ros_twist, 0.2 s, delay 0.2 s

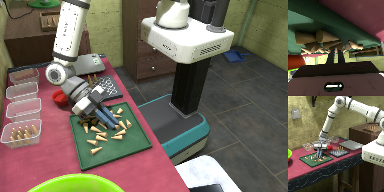R 522 289 21, -40 69 -60, -87 -50 0, 10. Base. Camera 715 721 506, -46 -64 -62, -83 56 4

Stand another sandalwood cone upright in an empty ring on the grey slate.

twist: {linear: {x: -0.033, y: -0.051, z: 0.061}, angular: {x: -0.42, y: -0.45, z: -0.40}}
gripper: {position: 0.007}
cmd_vel: {linear: {x: 0.000, y: 0.000}, angular: {z: 0.00}}
